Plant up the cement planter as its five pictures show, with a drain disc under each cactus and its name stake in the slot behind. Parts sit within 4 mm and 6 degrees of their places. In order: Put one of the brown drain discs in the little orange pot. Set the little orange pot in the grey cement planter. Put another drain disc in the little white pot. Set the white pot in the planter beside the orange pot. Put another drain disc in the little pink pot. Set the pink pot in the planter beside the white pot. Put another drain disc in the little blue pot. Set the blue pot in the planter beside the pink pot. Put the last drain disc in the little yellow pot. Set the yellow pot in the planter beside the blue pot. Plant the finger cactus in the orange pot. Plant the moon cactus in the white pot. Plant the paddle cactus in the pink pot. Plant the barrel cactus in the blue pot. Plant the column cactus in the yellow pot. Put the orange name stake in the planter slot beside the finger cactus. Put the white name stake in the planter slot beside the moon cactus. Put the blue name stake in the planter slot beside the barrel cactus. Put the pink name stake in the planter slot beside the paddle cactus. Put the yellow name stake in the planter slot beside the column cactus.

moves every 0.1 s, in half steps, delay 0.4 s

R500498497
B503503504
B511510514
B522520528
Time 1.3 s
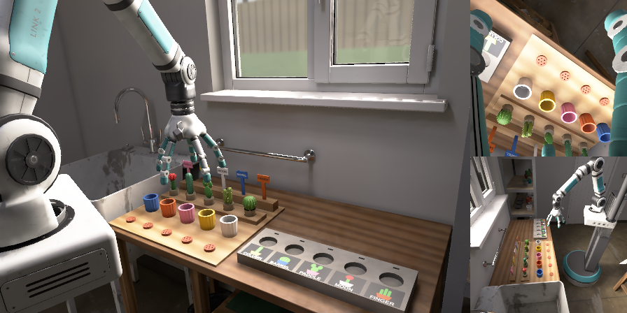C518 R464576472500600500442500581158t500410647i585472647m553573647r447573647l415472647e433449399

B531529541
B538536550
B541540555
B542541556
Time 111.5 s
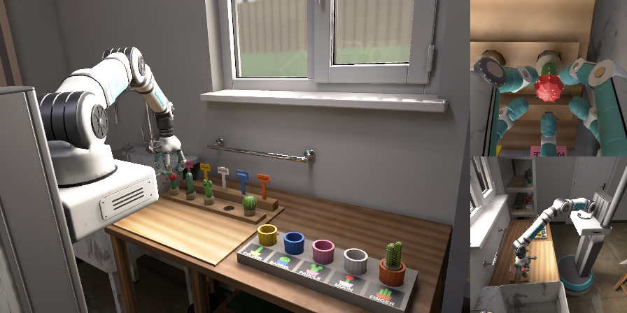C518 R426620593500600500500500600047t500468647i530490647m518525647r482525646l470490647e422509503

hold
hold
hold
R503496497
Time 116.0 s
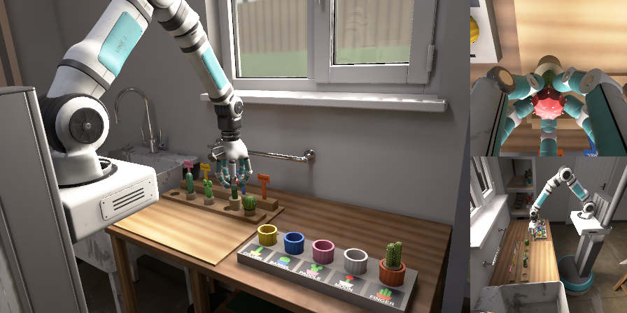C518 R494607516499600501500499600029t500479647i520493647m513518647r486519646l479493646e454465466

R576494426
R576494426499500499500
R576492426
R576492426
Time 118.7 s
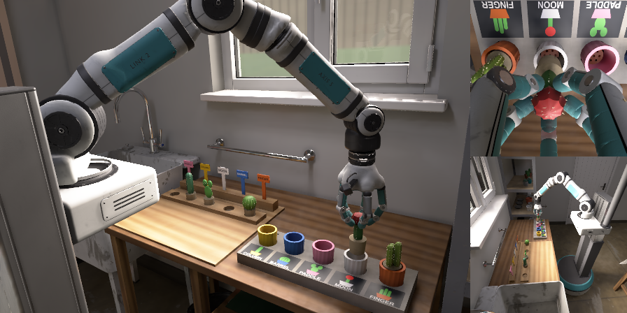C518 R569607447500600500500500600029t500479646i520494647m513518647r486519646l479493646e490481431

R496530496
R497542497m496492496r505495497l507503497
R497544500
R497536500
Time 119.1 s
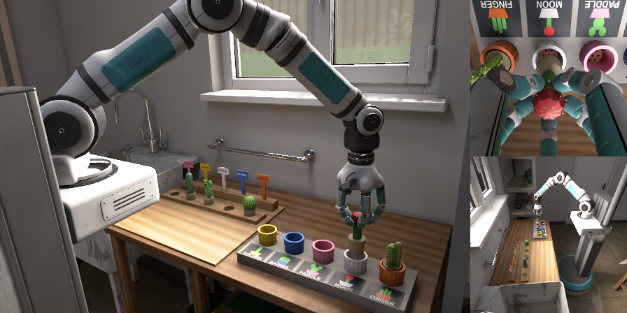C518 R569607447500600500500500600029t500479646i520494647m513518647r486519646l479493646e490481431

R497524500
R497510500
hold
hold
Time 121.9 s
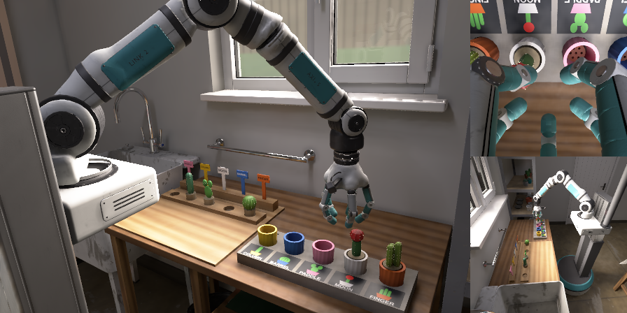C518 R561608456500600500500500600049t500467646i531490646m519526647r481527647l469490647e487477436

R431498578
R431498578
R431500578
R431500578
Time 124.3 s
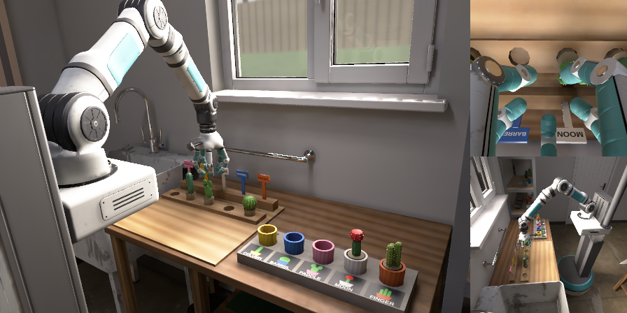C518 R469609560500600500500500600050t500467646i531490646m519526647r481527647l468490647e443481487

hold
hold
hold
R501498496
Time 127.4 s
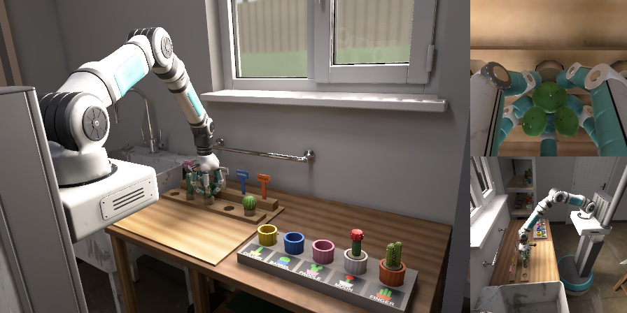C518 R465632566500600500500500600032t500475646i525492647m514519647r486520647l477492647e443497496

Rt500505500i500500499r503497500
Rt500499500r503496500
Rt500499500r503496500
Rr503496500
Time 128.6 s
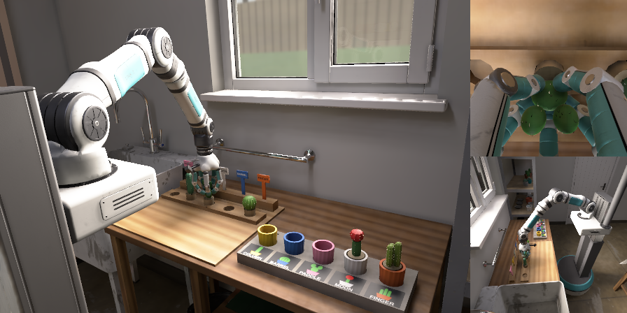C518 R465632566500600500500500600015t500480647i520493646m510515647r495507650l481494647e443497496

R501450493r505494495
R503434470
R509432443
R519454417
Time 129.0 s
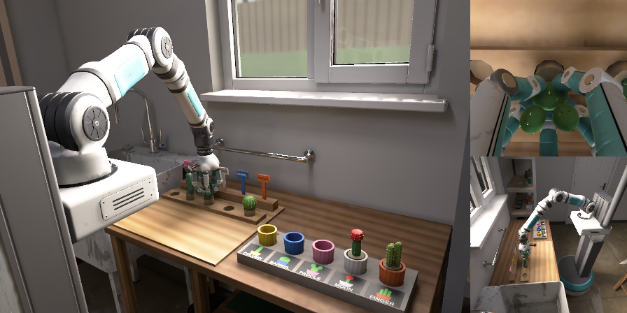C518 R465632565500600500500500600011t500481647i519493646m508513645r495506646l484496645e443497495

R532478404
R547490405
R562492413
R570492418m500496499l505499498
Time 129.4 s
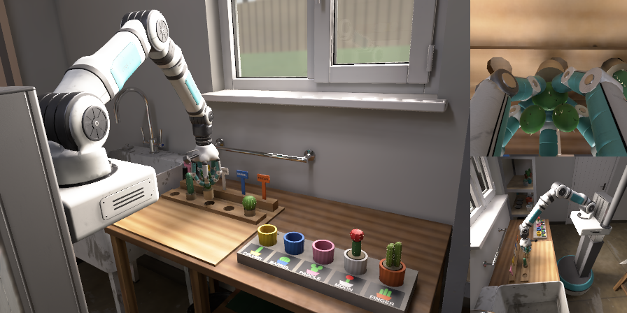C518 R466619559500600500500500600012t500482647i519493646m508513645r495506646l484496646e443485489

R573490418
R573488418
R572490419
R573490421
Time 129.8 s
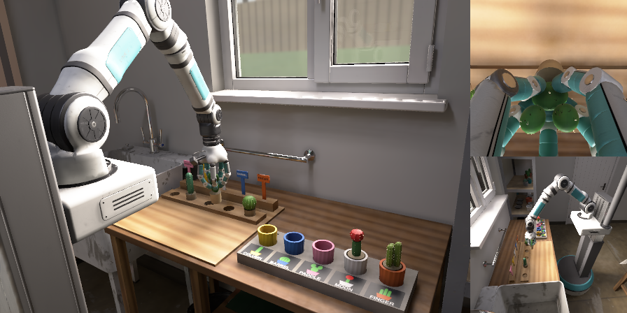C518 R476616539500600501500499600012t500482647i519493646m508513645r495506646l484496646e448475480

R572490419
R572490419
R575490419t500506497i493504496m500495498l505498498
R575490419
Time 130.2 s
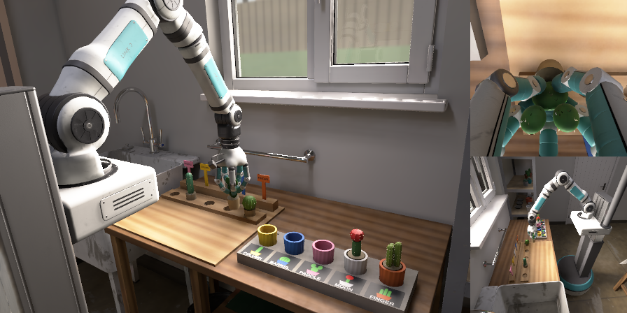C518 R493614522500600501500499600012t500482647i519493646m508513646r495506646l484495646e457471471

R572490419
R570490421
R572490419
R573490421
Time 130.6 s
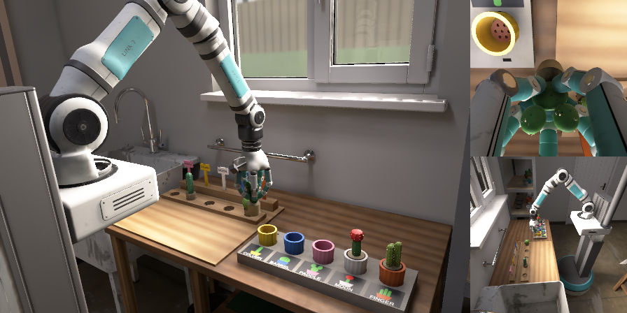C518 R509612505500600501500499600012t500482647i519493646m508513646r495506646l484495646e465469461

R572492419
R570490421
R572490422
R568492424
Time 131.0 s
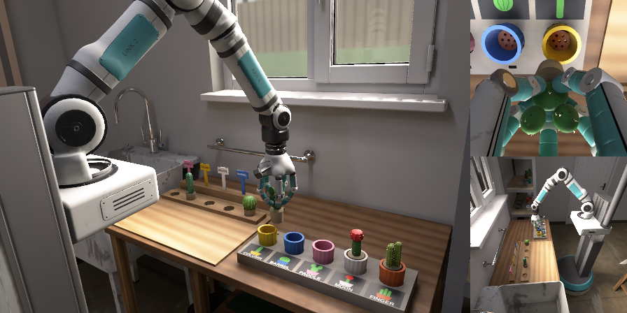C518 R526611487500600501500499600012t500482646i519493646m508513646r495506646l484495646e472469452

R561498431m501495499r505495496l505497498
R538514456
R515528481
R503520497
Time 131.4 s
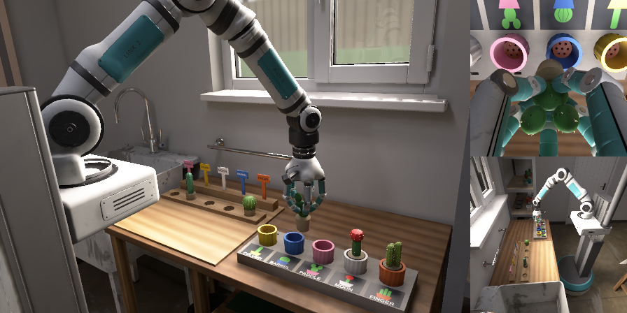C518 R542609470500600501500499600012t500482646i519493646m508513646r495506646l484495646e479471443

hold
Ri494503498m501496499r504496497l504497499
Rt500504498i495503498m501497499r504497498l502498500
Ri494503497r504497497l502498499
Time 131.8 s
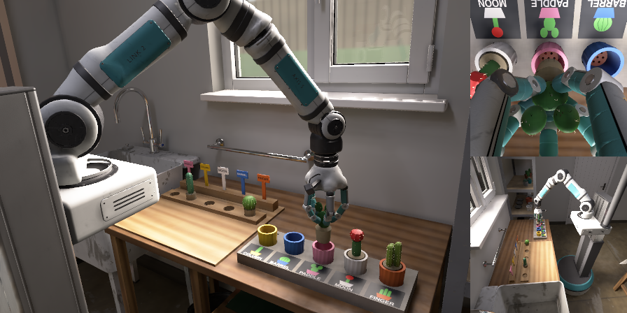C518 R552612460499600501500499600012t500482646i519493646m508513646r496506646l484495646e485476438

hold
R496498502
hold
hold
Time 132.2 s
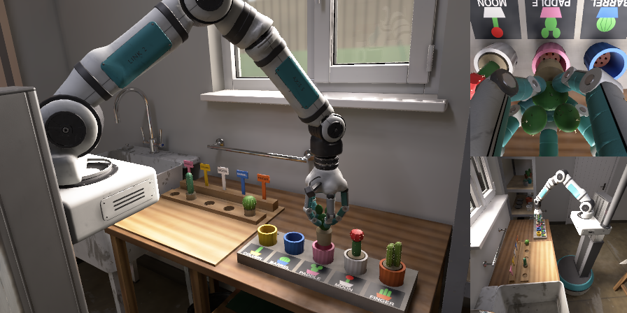C518 R552613460500600500500500600012t500482646i520493646m509513646r496507646l483495646e485476438

hold
R499514501494508503500
R500530506490514507500
R502542504
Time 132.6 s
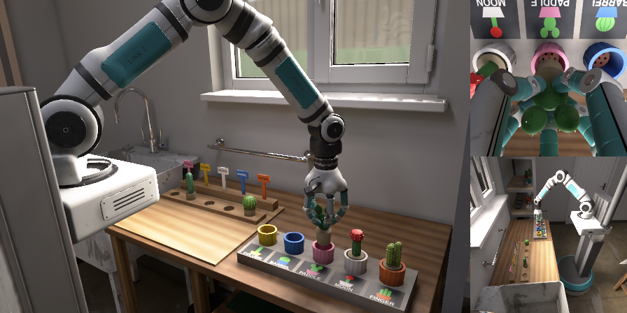C518 R552613461500600500500500600012t500481647i519493646m509513646r496507646l483495646e485476439

R500544500
R497534497
R497522497
R499510499
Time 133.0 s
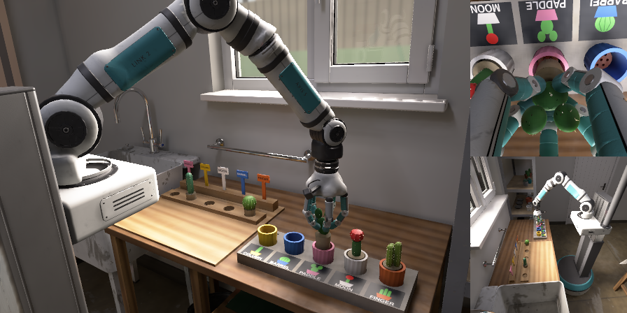C518 R552618461496600496506504600012t500481646i519493646m509513646r496507646l483495646e487480440

hold
hold
Ri495503497m501497499r502498498
Rt500501500i498501500m500499500r501499500l501500500
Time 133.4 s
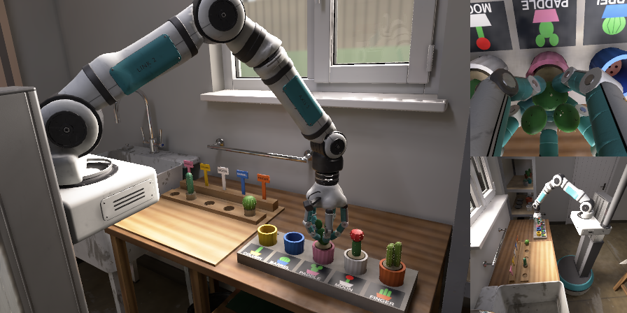C518 R552625461496600496506504600012t500481646i519493646m509513646r496507646l483495646e490485442

Rt500499500i501500500m500501500r500501500l499500500
Rm501501500
Rt500499500r500501500l499499500
Rt500499500i501500500m501501500r499501500l499499500
Rt500497500i503499500m503502500r498503500l497498500
Rt500493500i508498500m506507500r495507500l493497500
Rt500492500i509498500m507508500r491511500l491497501
Rt500495500i506499501r490513501l493498501
Rl497499501
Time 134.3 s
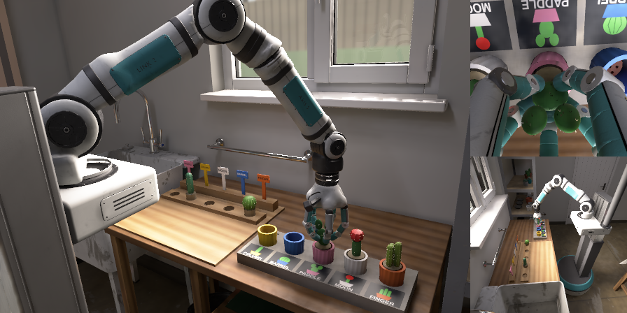C518 R552625461497600496506504600016t500479647i521492646m509515646r495508646l482495646e491485442

Ri499500500r496506500
hold
Ri497501500
hold
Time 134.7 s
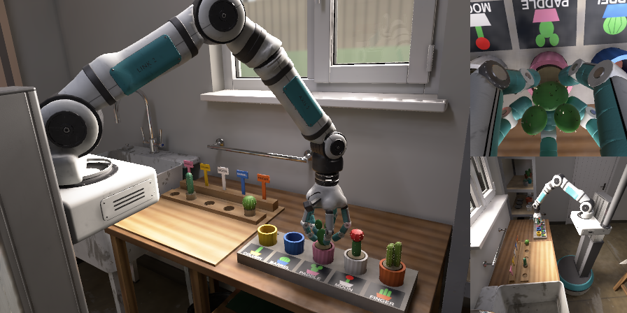C518 R552625461497600496506504600036t500472647i529491647m516522646r486519647l474492646e491485442

hold
R499476499t500496500i503499500m502503501r498503501l496498500
R497448500t500493500i507498500m504506501r496506501l493497500
R496422502t500490500i510497500m506508500r494508500l490497500
R493412507t500491500i509497500m506507500r494507500l491497500
R477428533m504505500
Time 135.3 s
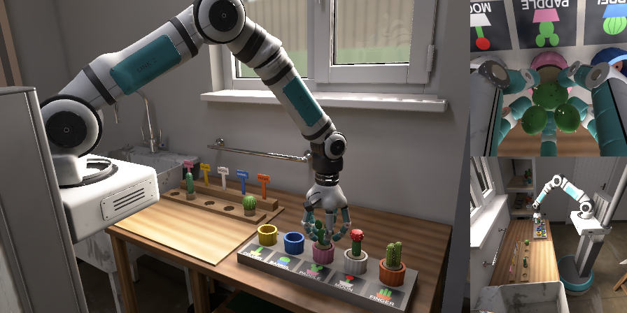C518 R552625461497600496506504600040t500472647i527491647m516523646r484523646l474492647e491485442

R459456563r498503500
R447486581500498500500
R444506587501498499500
R444514587501498499500
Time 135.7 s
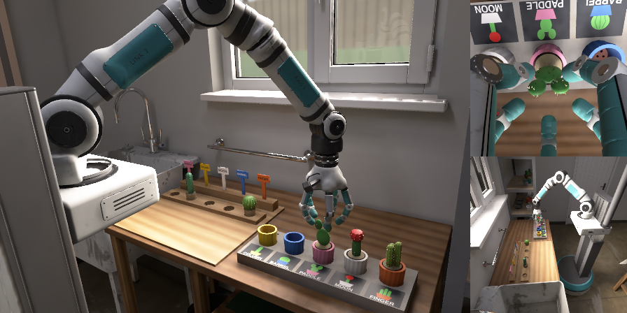C518 R551610462497600496506504600058t500462647i535489647m521530647r479530647l465489647e485476440

R444514587503498500500
R443514586503498500500
R444512584503498500500
R445512586503498500500
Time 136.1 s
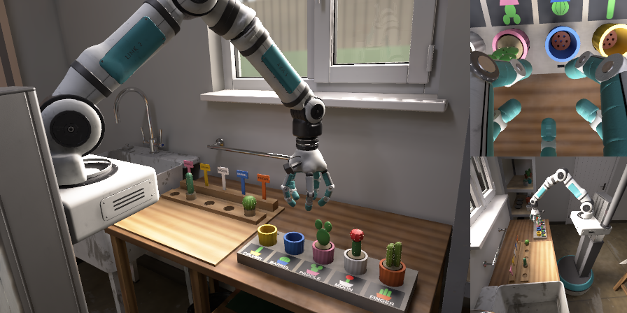C518 R541606478498600496505504600064t500460647i538488647m523532647r477532647l462488647e478472447

R444514587503498500500
R444514587504498498500
R445512586503498497500
R444512584501498499500
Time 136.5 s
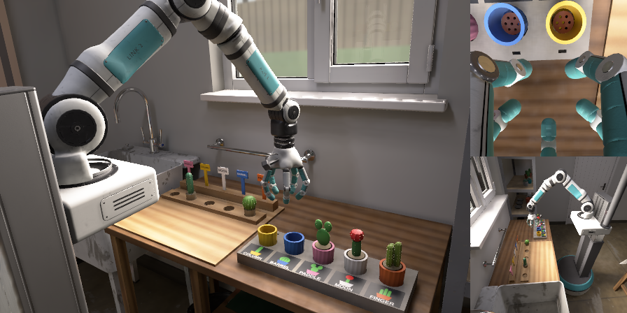C518 R528609498498600497503503600064t500460647i538488647m523532647r477532647l462488647e473473457

R444514584503496500500
R449518578
R456524568503498500500
R473530541
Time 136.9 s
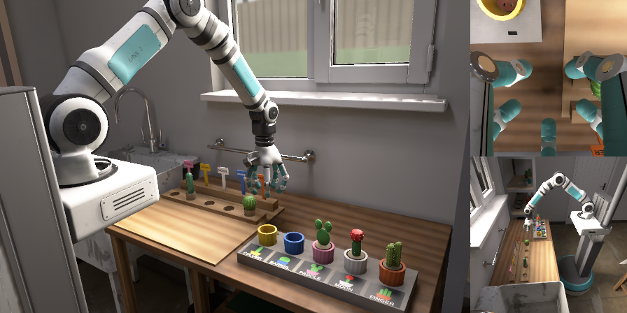C518 R516612517500600498502502600064t500460647i538488647m523532647r477532647l462488647e467476467

R492532512
R500522497
R501506496
hold
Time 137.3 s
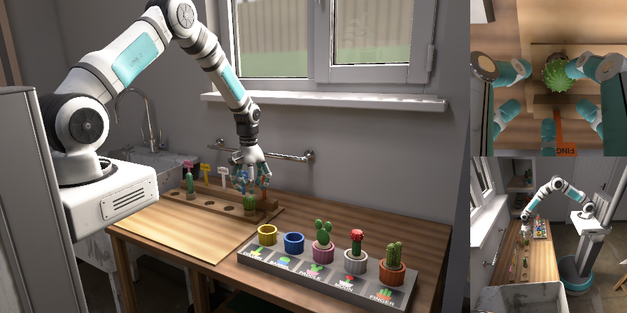C518 R504617535500600499500501600064t500460647i538488647m523532647r477532647l462488647e462482477

hold
hold
hold
R501498496
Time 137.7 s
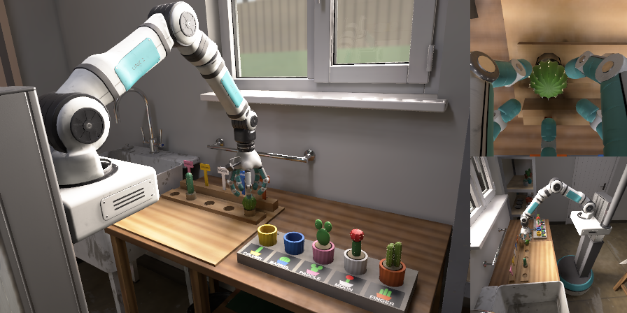C518 R503622537500600500500500600064t500460647i538488647m524532647r477532647l462488647e462485479

hold
R503498497
hold
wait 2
R499514499
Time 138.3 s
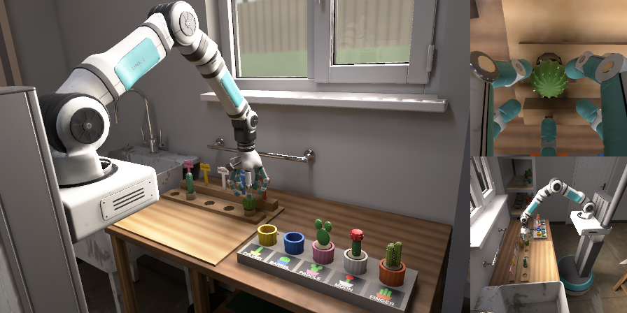C518 R503622537500600500500500600064t500460647i538488647m524532647r477532647l462488647e463485479

R499530499
R499538499
R500538497
R500532497
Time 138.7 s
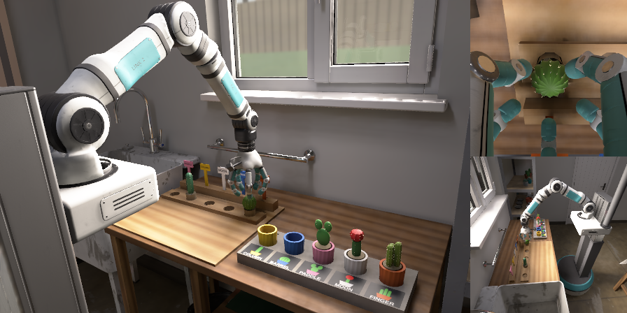C518 R504622537500600500500500600064t500460647i538488647m523532647r477532647l462488647e463485479

R500524497
R500512497
hold
hold
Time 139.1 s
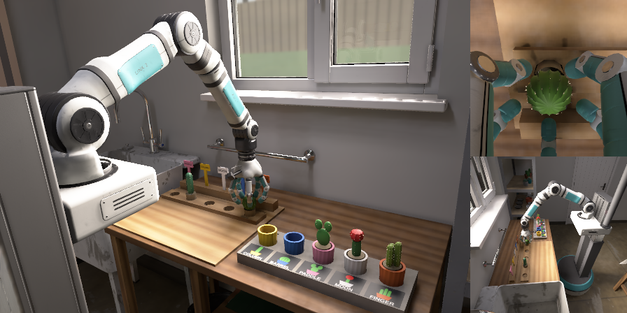C518 R503631537500600500500500600064t500460647i538488647m524532647r477532647l462488647e464491482

Rt500502500i498501500m499498500r501498500l502501500
Rt500506500i495502500m497496500r503496500l505502500
Ri495502500m497496500r503496500
Rt500506500i494502500m497496500r503496500l505502500
Rt500506500i494502500m497496500r503496500l505501500
Rt500506500i494502500m497496500r503496500l505501500
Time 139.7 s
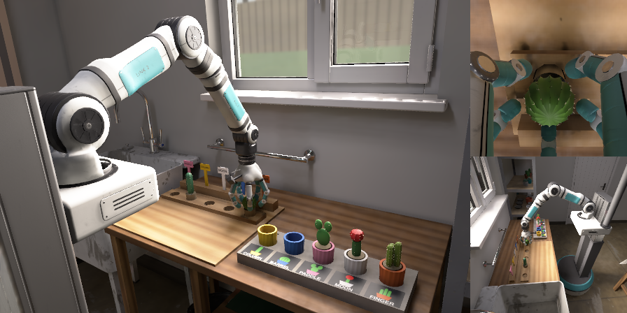C518 R503633537500600500500500600064t500460647i538488647m523532647r477532647l462488647e465493482

Rt500506500i494502500m497496500r503496500l505501500
Rt500502499i498500499m499499499r501499499l501500499
Rt500504498i494502497m496495497r504495497l505502498
Rt500506497i491503496m494492496r506492496l508503496
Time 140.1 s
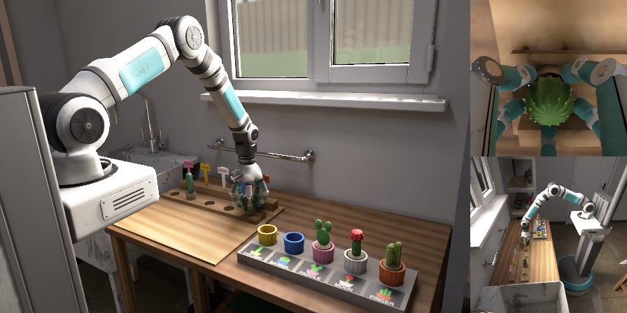C518 R503633537500600500500500600051t500468647i531490647m520527647r480528647l468490647e465493482

R500494500m495492497l508503497
R501476499
R503454494
R508436477
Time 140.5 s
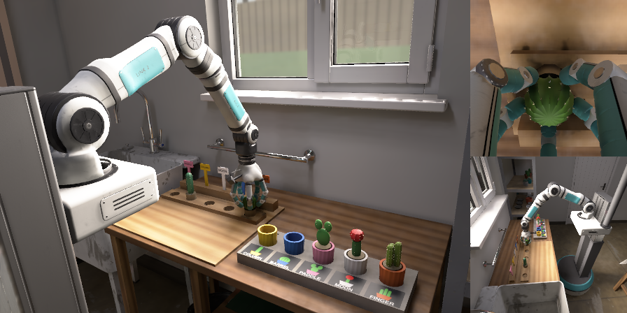C518 R503633537500600500500500600048t500470647i529491647m519526647r481527647l470490647e465493482

R517428458
R529446437
R536470416
R540482406
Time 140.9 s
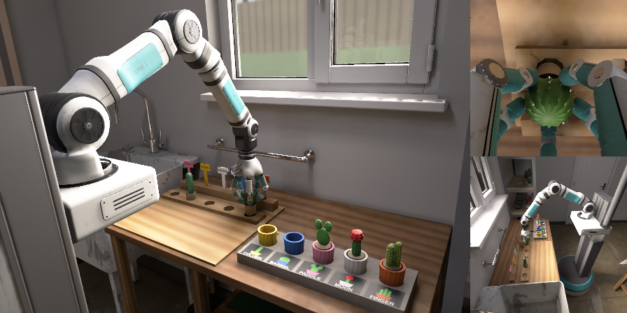C518 R504627536500600500500500600047t500470647i529491647m519526647r481526646l470490646e464490481

R540484406
R542484408
R542484408
R540484406
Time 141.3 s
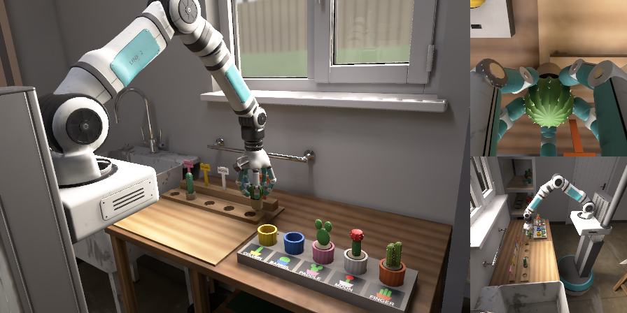C518 R511617521500600500500500600047t500470647i529491647m519526647r481526646l470490646e465479472

R539484408
R540482409
R540484409
R536488414
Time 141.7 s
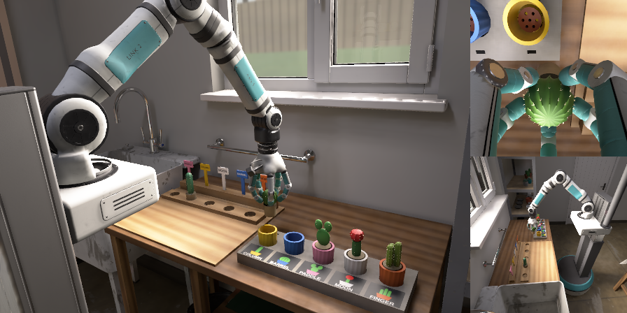C518 R520614501500600501500499600047t500470647i529491647m519526647r481526646l470490646e470473461

R532494424
R519512453
R506526481
R500520497
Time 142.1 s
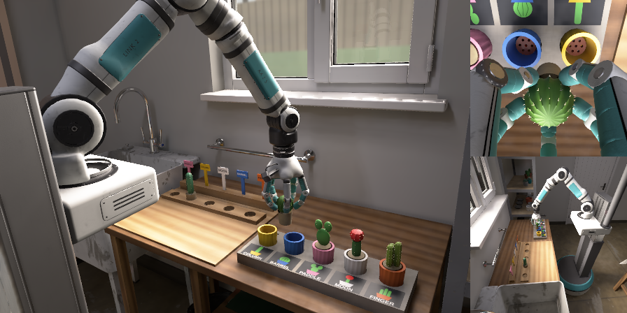C518 R529611481500600501500499600047t500470647i529491647m519526647r481526646l470490646e474469450

R499504499
hold
hold
hold
